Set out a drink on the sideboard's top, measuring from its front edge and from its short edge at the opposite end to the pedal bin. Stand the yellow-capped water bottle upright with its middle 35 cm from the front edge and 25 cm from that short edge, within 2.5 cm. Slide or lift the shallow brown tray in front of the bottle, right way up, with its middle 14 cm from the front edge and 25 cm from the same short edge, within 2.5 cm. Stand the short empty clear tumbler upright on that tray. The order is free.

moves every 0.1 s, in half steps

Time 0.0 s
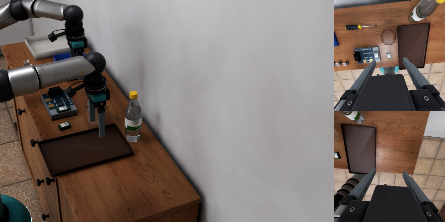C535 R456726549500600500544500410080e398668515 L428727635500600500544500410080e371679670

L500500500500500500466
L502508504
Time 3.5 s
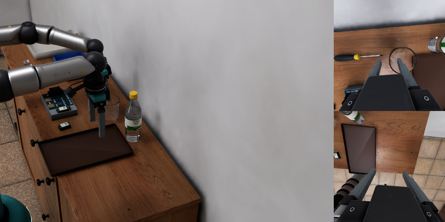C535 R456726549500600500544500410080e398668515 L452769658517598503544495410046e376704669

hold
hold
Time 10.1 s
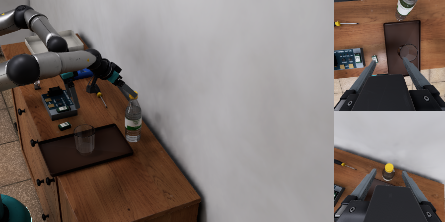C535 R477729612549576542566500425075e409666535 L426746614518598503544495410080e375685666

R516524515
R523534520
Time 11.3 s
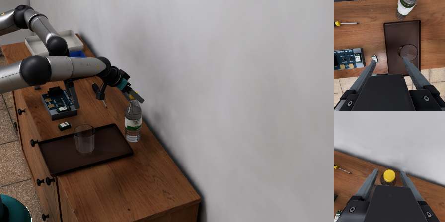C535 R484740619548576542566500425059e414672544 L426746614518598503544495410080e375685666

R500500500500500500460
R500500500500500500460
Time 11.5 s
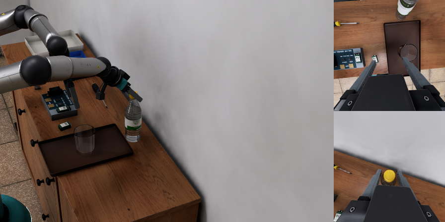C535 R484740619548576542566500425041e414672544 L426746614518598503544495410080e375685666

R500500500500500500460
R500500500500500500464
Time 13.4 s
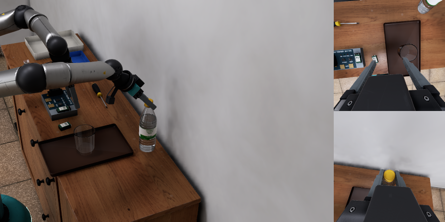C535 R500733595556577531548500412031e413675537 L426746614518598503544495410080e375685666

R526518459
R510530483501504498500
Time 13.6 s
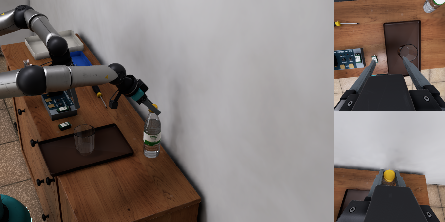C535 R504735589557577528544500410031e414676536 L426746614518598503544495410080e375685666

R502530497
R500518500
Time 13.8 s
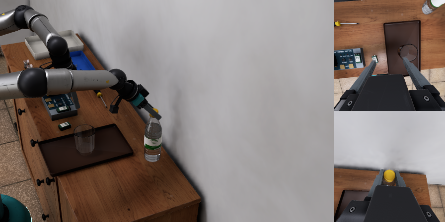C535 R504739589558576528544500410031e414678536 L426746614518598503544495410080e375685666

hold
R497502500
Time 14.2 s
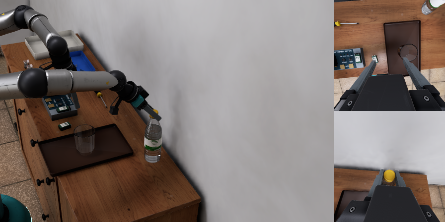C535 R504740589558576528544500410031e415678536 L426746614518598503544495410080e375685666

R498504499499500502525
hold
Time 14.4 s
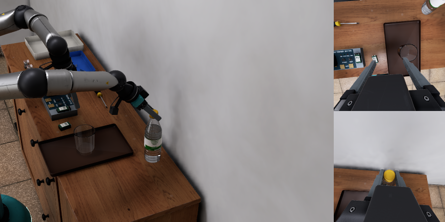C535 R504740589558576528544500410034e415678536 L426746614518598503544495410080e375685666

hold
hold
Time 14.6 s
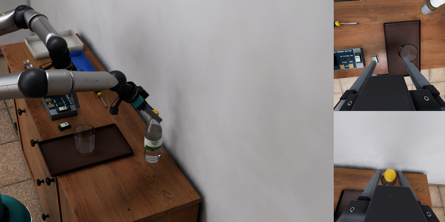C535 R504740589558577528544500410052e415678536 L426746614518598503544495410080e375685666

hold
hold
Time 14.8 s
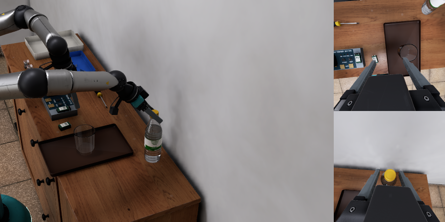C535 R504740589558577528544500410056e415678536 L426746614518598503544495410080e375685666

hold
hold
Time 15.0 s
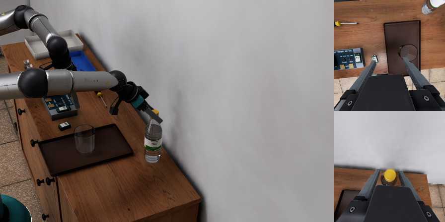C535 R504740589558577528544500410056e415678536 L426746614518598503544495410080e375685666

R492490497
R482474491
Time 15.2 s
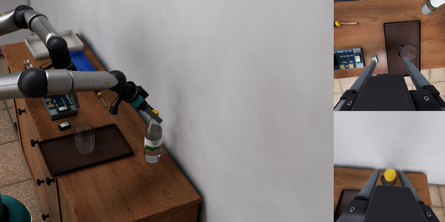C535 R503739589558577528544500410056e414677535 L426746614518598503544495410080e375685666

R460456483
R441452475502500501494
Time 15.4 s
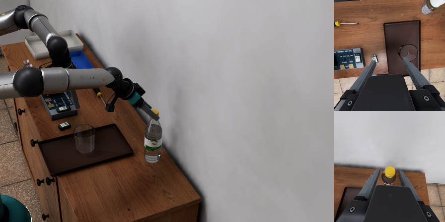C535 R500735587558577528544499410056e411674531 L426746614518598503544495410080e375685666

R425484470498500509500
R415526470494498515500
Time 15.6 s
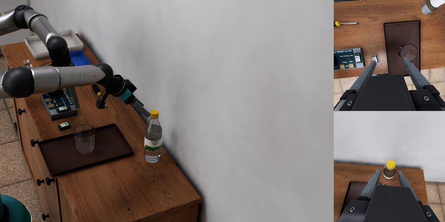C535 R491732583556578527544500410050e407671525 L426746614518598503544495410080e375685666

R413550472492498517500
R413558472492500517500
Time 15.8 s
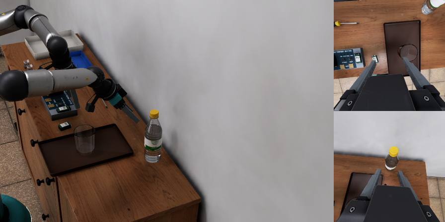C535 R482737580551582525544500410050e404671520 L426746614518598503544495410080e375685666

R413562472492500517500
R417564474492500517500
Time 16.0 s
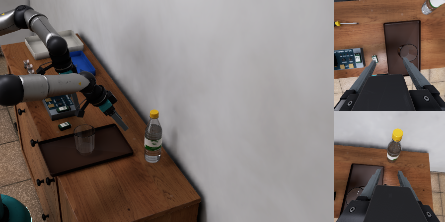C535 R472744577547586523544500410050e401672516 L426746614518598503544495410080e375685666

R420568477491500518500
R421570478490500520500
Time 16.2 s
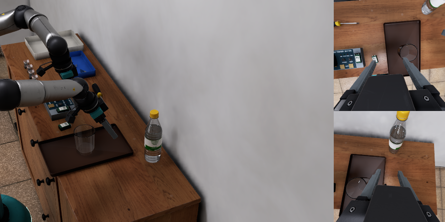C535 R463752574541589520544500410050e400674513 L426746614518598503544495410080e375685666

R423574479490500520500
R426578482491500521500
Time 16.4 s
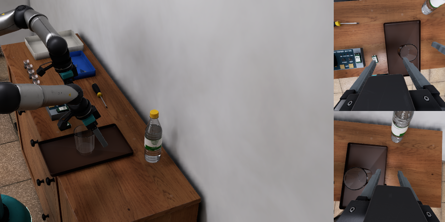C535 R455760572534593516544500410050e400676512 L426746614518598503544495410080e375685666

R431578485491500521500
R438572486490500520500
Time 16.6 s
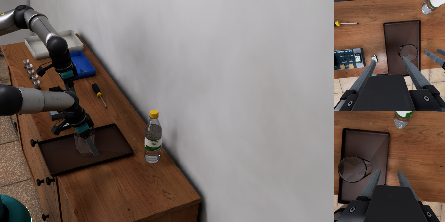C535 R447768570527595513544500410050e401677512 L426746614518598503544495410080e375685666

R453556489492498517500
R470536493494500511500
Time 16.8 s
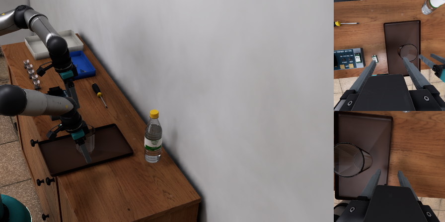C535 R442775569521597510544500410050e403679514 L426746614518598503544495410080e375685666

R487516498
hold
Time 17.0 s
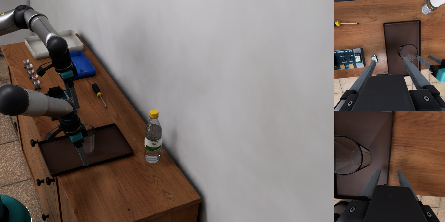C535 R440777568519598509544500410050e404679515 L426746614518598503544495410080e375685666

hold
R500500500
R500502500
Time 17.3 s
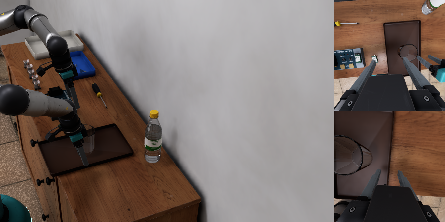C535 R440777568519598509544500410050e404679515 L426746614518598503544495410080e375685666

R498516499
R500532497
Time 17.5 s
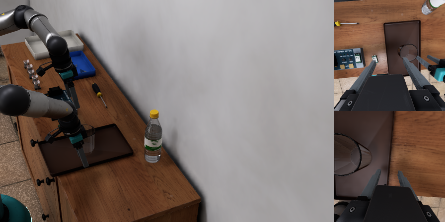C535 R440779568519598509544500410050e404679515 L426746614518598503544495410080e375685666

R501540498
R500536500
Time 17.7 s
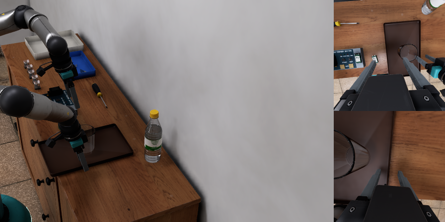C535 R440784568519598509544500410050e406681517 L426746614518598503544495410080e375685666

R500520500
R500506500
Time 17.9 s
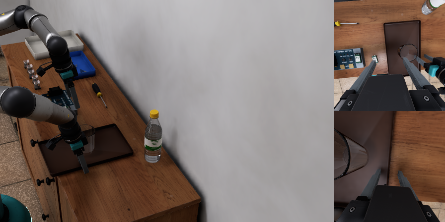C535 R440786568519598509544500410050e407682517 L426746614518598503544495410080e375685666

hold
hold
R498500499500498500460
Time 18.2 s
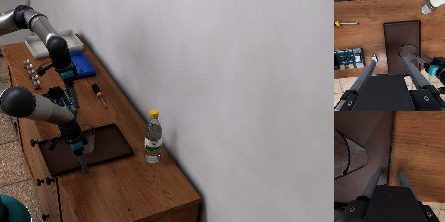C535 R440786568519598509544500410050e407682517 L426746614518598503544495410080e375685666

R500500500500498500460
R500500500500500500460
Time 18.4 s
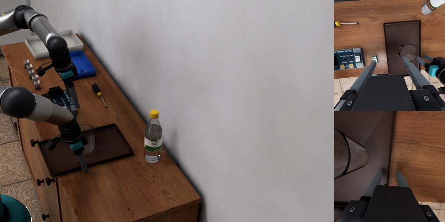C535 R440786568519598509544500410037e407682517 L426746614518598503544495410080e375685666

R500500500500500500460
hold
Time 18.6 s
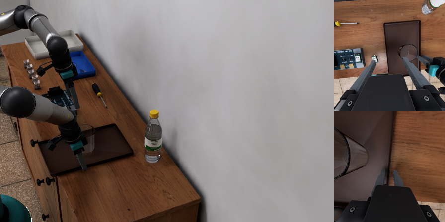C535 R440786568519598509545500410019e407682517 L426746614518598503544495410080e375685666

hold
hold
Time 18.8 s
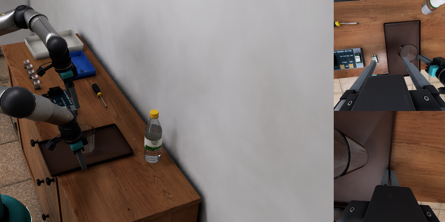C535 R440786568519598509545500410003e407682517 L426746614518598503544495410080e375685666

hold
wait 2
R504500495
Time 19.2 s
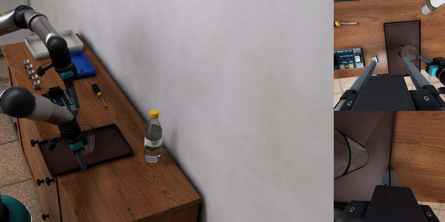C535 R440786568519598509545500410003e407682517 L426746614518598503544495410080e375685666

R509500484
R519500465
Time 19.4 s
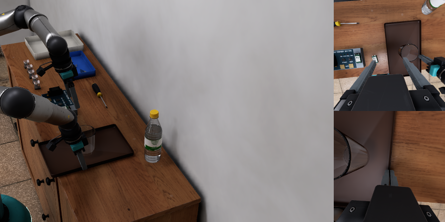C535 R441786567519598509545500411003e406683516 L426746614518598503544495410080e375685666

R531500443
R539500429
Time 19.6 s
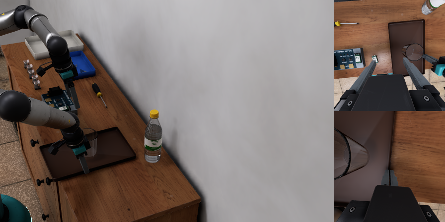C535 R444786561518598509545500411003e404684512 L426746614518598503544495410080e375685666

R545500421
R546500419
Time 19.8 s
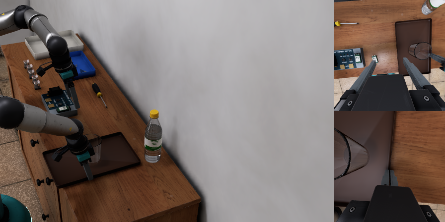C535 R449786552518598510545500411003e401686508 L426746614518598503544495410080e375685666

R541502423
R533502437
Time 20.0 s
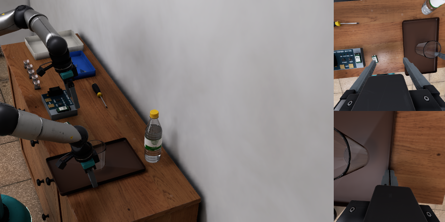C535 R452786546518598510545501411003e398689504 L426746614518598503544495410080e375685666

R523502457
R513502477
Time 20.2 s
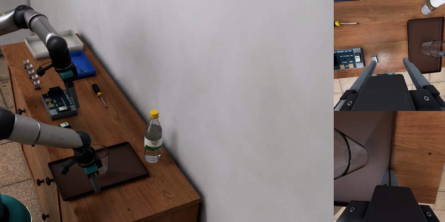C535 R456786539518598510545501411003e397691503 L426746614518598503544495410080e375685666

R507502490
hold
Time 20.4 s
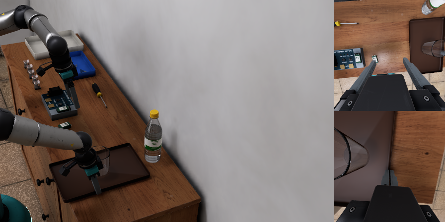C535 R457786538518598510545500410003e397691503 L426746614518598503544495410080e375685666

R500502500
hold
hold
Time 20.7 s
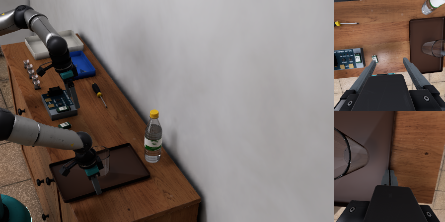C535 R457786537518598509545500410003e397691503 L426746614518598503544495410080e375685666

R500502500500500500513
hold
